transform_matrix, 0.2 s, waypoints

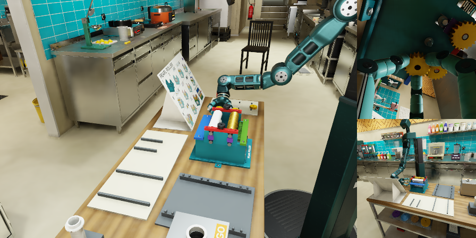R 202 472 88, -79 61 0, 0 0 100, 27, tips 0 -20 152, 20 12 151, -19 11 151. Base. Camera -646 1012 603, 82 -34 -47, -39 -92 -3
matrix: -0.613 -0.003 -0.790 0.202 -0.790 0.003 0.613 0.472 0.001 1.000 -0.004 0.088; gripper: 0.027; thumb: 0.000 -0.020 0.152; index: 0.020 0.012 0.151; middle: -0.019 0.011 0.151
base: 0.000 0.000 0.000

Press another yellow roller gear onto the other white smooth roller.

matrix: -0.628 -0.004 -0.778 0.198 -0.778 0.005 0.628 0.473 0.001 1.000 -0.007 0.088; gripper: 0.013; thumb: 0.000 -0.006 0.145; index: 0.002 0.001 0.142; middle: -0.001 0.001 0.142
base: 0.001 0.000 0.000
